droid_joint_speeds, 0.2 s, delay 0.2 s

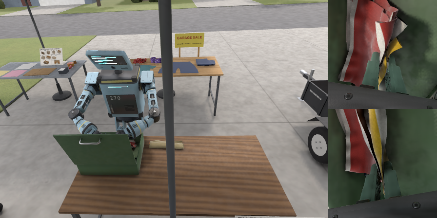R joints 74 19 -82 73 95 -93 -36, 412 -75 97, -45 13 -88, 89 1 -45, 8. L joints 74 17 -82 72 93 -92 -34, 413 59 94, -43 -13 -89, 90 -1 -43, 11. Torso joints 515. Base. Camera 1607 497 1265, -83 -6 -56, -4 100 -5

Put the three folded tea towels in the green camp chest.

[-0.02, -0.14, -0.01, -0.34, -0.04, 0.01, -0.21, 0.95, -0.01, -0.16, -0.01, -0.40, -0.01, -0.03, -0.22, 0.96, 0.000, 0.000, 0.000, 0.00]
